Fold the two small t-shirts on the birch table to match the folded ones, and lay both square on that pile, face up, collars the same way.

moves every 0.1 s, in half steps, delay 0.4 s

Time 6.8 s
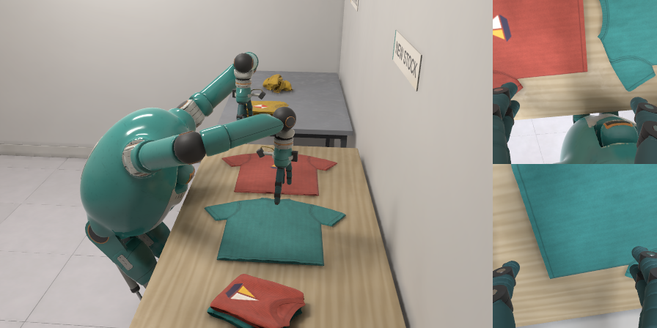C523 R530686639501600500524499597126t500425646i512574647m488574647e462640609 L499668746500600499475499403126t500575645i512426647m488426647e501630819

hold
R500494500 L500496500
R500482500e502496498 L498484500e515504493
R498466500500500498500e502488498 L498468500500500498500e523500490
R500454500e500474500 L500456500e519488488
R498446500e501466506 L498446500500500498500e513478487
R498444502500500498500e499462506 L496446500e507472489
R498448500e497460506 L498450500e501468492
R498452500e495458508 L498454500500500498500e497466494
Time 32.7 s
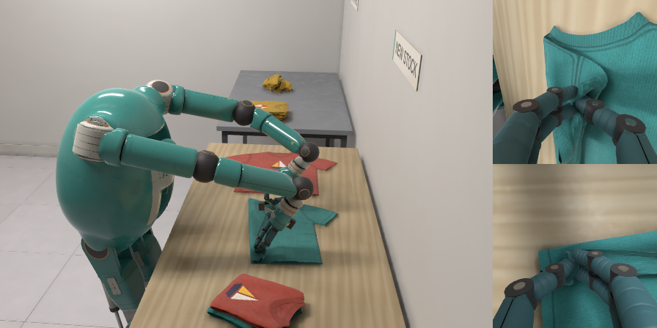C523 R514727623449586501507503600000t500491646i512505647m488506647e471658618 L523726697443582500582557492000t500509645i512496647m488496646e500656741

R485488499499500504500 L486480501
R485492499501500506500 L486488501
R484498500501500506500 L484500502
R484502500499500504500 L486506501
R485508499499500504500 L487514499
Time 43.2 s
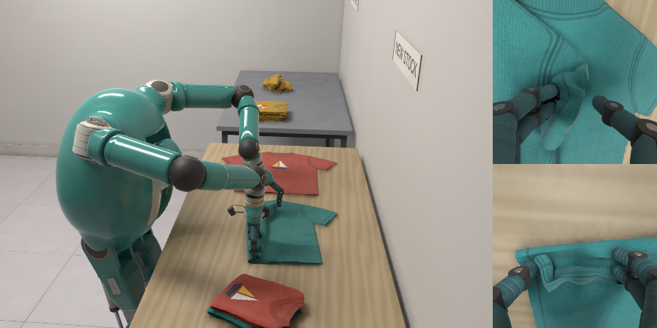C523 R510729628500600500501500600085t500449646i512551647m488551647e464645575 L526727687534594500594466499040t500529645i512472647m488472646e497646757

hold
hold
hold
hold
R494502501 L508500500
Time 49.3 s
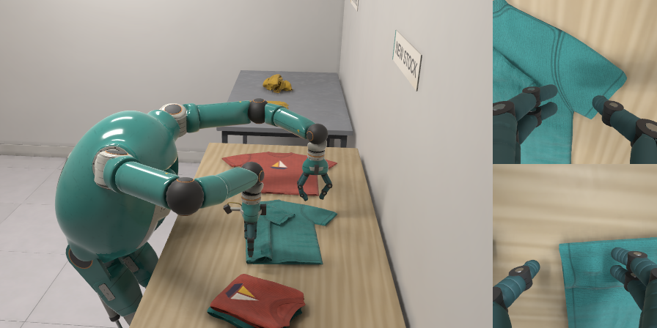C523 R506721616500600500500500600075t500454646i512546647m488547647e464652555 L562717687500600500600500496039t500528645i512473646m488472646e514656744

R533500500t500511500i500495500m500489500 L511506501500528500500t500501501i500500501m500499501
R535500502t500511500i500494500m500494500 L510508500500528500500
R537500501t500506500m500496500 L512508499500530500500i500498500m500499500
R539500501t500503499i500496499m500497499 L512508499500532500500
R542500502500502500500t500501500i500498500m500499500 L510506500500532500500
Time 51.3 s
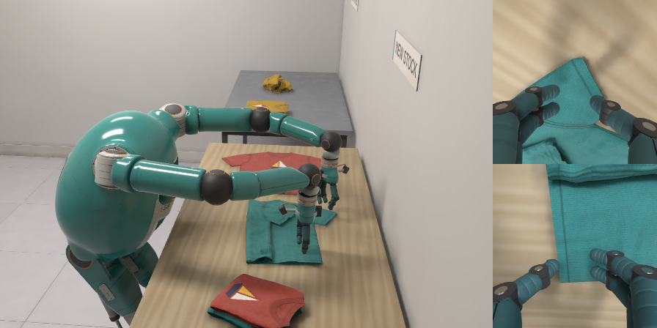C523 R549722617499600500501500600035t500473646i512525647m488526647e482658584 L575724687500600500535500406034t500526645i512474647m488475646e515661733

R527506502 L508506500500526500500
R523506501 L508506500500524500500
R516504500 L506504500500520500500
R508502500 L504502499
L501500498500504500500
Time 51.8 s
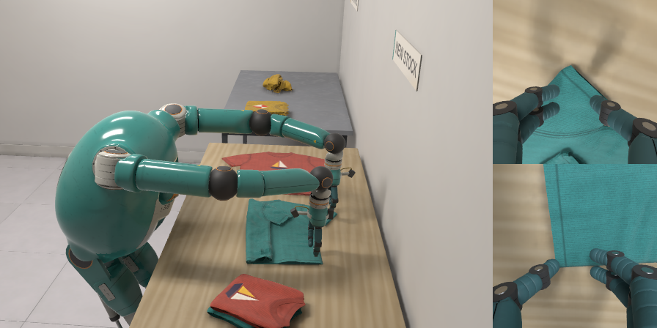C523 R557725617499600501501499600035t500473646i512525647m488526647e485661594 L577725686500600500511500401034t500526645i512474647m488475646e516662730

hold
hold
hold
hold
L500498502
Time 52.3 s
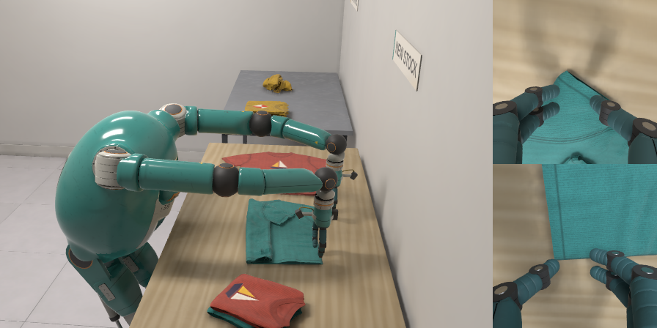C523 R560725617500600500501500600035t500473646i512525647m488526647e487662602 L578726686500600500499500400034t500526645i512474647m488475646e516662727

R500498500
hold
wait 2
R500506502 L500506500
R500512502 L498512500
R499520502 L498520500
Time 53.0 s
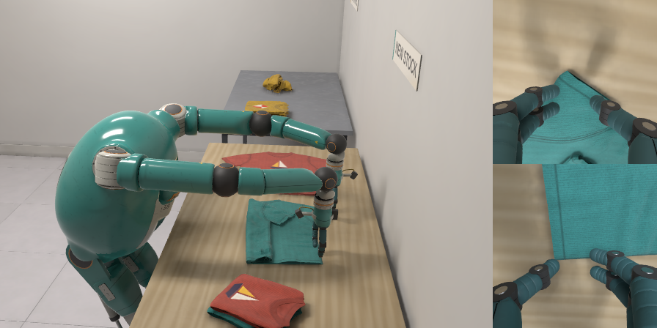C523 R560725617500600500501500600035t500473646i512525647m488526647e487662602 L578725686500600500499500400034t500526645i512474647m488475646e516662728

R499520502498500500500 L498522500
R499520502 L496520501
R498516500 L498516500
hold
L500504500
R500500500
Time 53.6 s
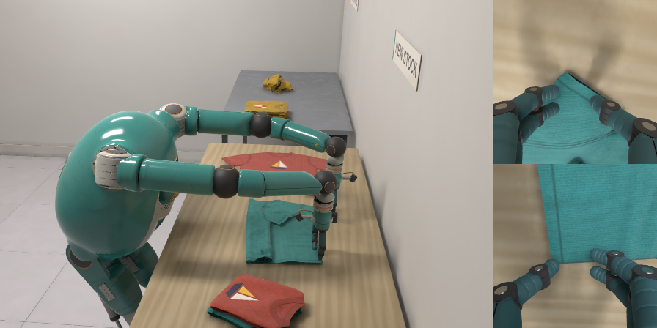C523 R559729618499600500501500600035t500473646i512525647m488526647e487664603 L578730686500600500499500400034t500526645i512474647m488475646e516664728

hold
hold
R500502500 L500502500
R500506500 L500504500
R500508500 L500506500
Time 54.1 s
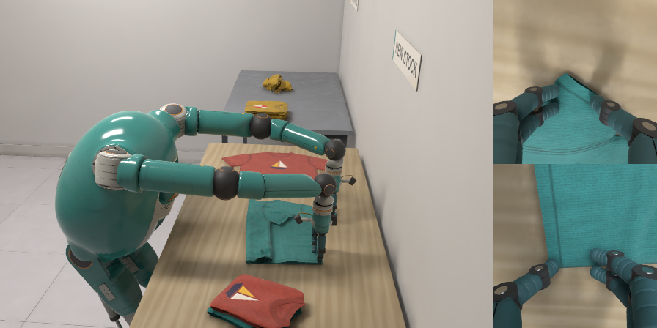C523 R559731618499600499501501600035t500473646i512525647m488526647e487665603 L578731687500600500499500400034t500526645i512474647m488475646e516665728

R500508500 L500508500
R500506500 L500508500
R500508500 L500508500
L500508500
Ri500501500 L500508500
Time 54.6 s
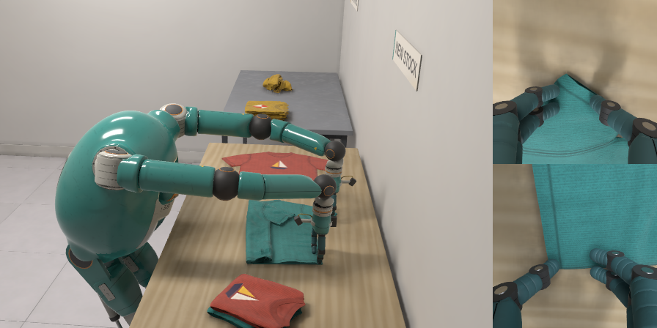C523 R559732618500600499501501600035t500473646i512525647m488526647e487666603 L578733687500600500499500400034t500526645i512474647m488475646e515666728

Rt500500499m500500499 L500508500
hold
R500508500
Lt500501501m500500501
Lt500502501
Rt500503500i500498500m500498500
Rt500508498i500494499m500494499 Lt500497500i500504500m500504500
Rt500515496i500489498m500489498 Lt500495500i500505500m500505500
Rt500520492i500483495m500484495 Li500505500m500505500
R502506500t500517494i500485496m500485496 Lt500495500i500505500m500505500
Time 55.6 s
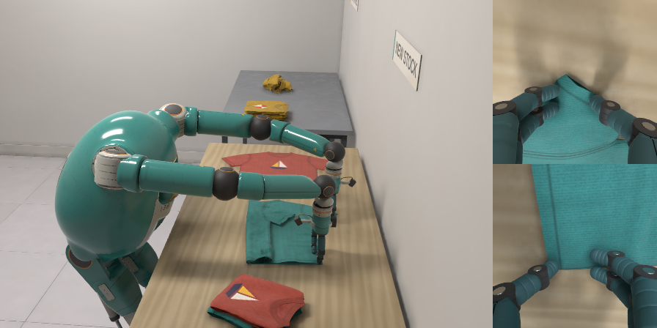C523 R559732618500600500501500600035t500473645i512525646m488525646e487666603 L578733687500600500499500400034t500526645i512474647m488474647e515666728

R502506500t500512496i500488497m500488497 Lt500495500i500505500m500505500
Rt500508498i500491498m500492498 Lt500495500i500505500m500505500
R500504500t500509498i500490498m500492498 Lt500495500i500505500m500505500
R500506500t500509497i500490497 Lt500495500i500505500m500505500
R501508498t500510496i500489497m500491497 Lt500495500i500505500m500505500
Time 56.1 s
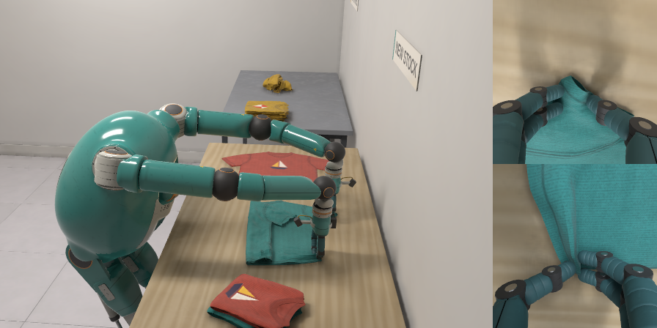C523 R559733618499600500501500600000t500493639i512510643m488509642e487666604 L578733686500600499499499400023t500521645i512481647m488480647e515666728

Rt500511495i500488496m500490496 Lt500495500i500505500m500505500
Lt500495500i500505500m500505500
Rt500512495m500490496 Lt500495500i500505500m500505500
Lt500495500i500505500m500505500
Rt500512494i500488496m500489496 Lt500495500i500505500m500505500
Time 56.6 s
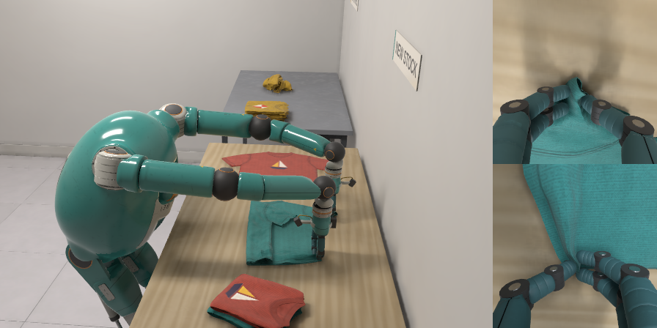C523 R559733618500600500501500600000t500493641i512509644m488508644e487666604 L578733686500600499499499400010t500515646i512488647m488487647e515666728

R500508500t500512494 Lt500499500i500506500m500505500
Ri500487495 Li500506500m500506500
R501508498t500513494m500489495 Lt500500499i500507499m500506499
Ri500487495 Lt500497499i500503499m500502499
L500508500t500488495i500509495m500507496
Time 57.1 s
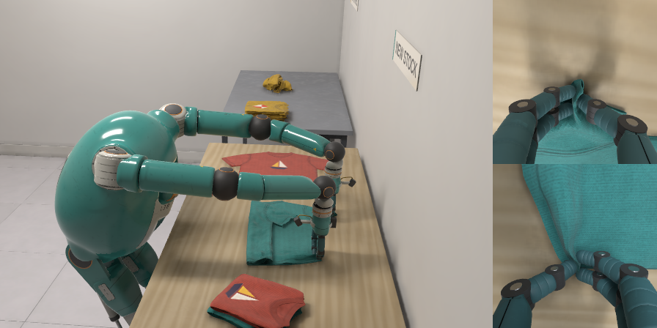C523 R559733618500600500501500600000t500494642i512509644m488508644e487666604 L578733686500600499499499400001t500511646i512493647m488492647e515666728

Rt500513493m500488495 Lt500479491i500515492m500513493
Ri500486495 Lt500475487i500519490m500517491
hold
Rt500514493 L500508502
hold
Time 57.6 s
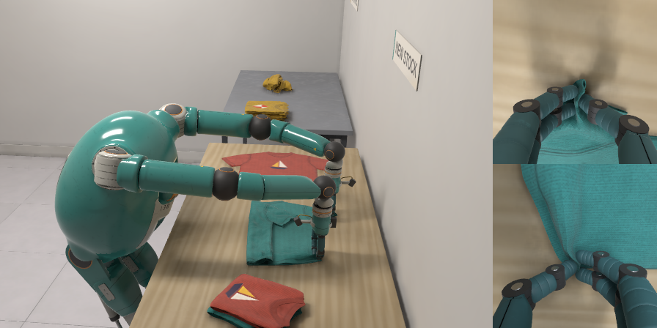C523 R559732618500600500501500600000t500494642i512509644m488507644e487666604 L578733686500600499499499400000t500512646i512495647m488496646e515666728

R500508498
Ri500486494m500488494 L500510502
hold
L500508502
hold
hold
hold
hold
hold
L500510502
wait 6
R501504498500498498500 L500502502501498498500
R501502498499498496500 L499494502501500496500
R500496498500500494500 L499486502500500494500
R498490499500500492500 L496478501500500492500
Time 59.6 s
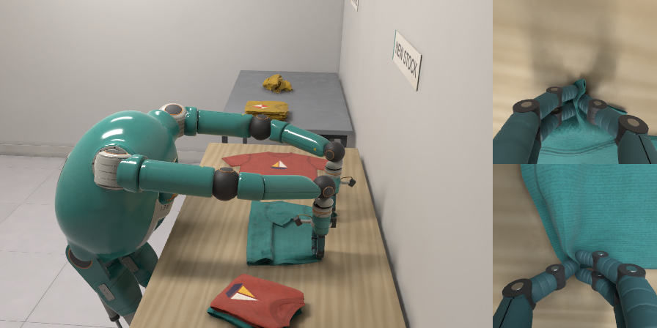C523 R559732618500600500501500600000t500494642i512508645m488507645e487666603 L578733686500600499499499400000t500512646i512495647m488496646e515666728

R496486499500500490500 L492472500502500491500
R494484500500500490500 L489470499501500489500
R494484500499500488500 L485466499499500488500
R492482500501500487500 L480464501499500488500
R490480500501500485500 L473462500499500488500
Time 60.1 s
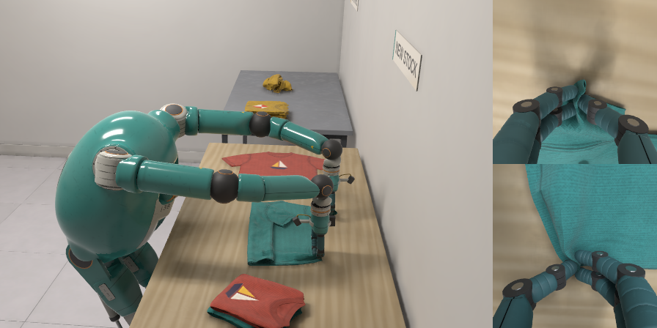C523 R559731618504600500500500600000t500494642i512508645m488507645e486664596 L577730687505600500500500400000t500512646i512495647m488496646e515664733

R487480499501500485500 L469464499501500485500
R485480499501500485500 L463464501500500484500
R482480500500500484500 L457464500500500484500
R480482501500500484500 L451468502500500484500
R477486499500500484500 L447472501500500484500
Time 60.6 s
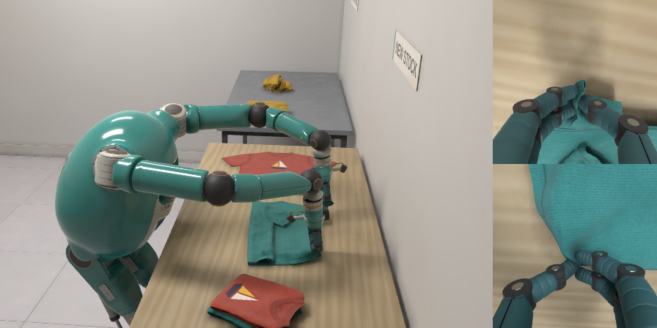C523 R557726618516599499501501600000t500494642i512508645m488507644e482660584 L573720687516599500499500400000t500512646i512495647m488496646e514658743

R475488500500500484500m500488495 L444480499500500484500
R473492500500500482500 L440484500500500482500
R475496500500500482500 L438492501500500482500
R475498500500500482500t500514492m500488494 L438500501500500482500
R475502500500500484500i500486494 L442508500500500484500
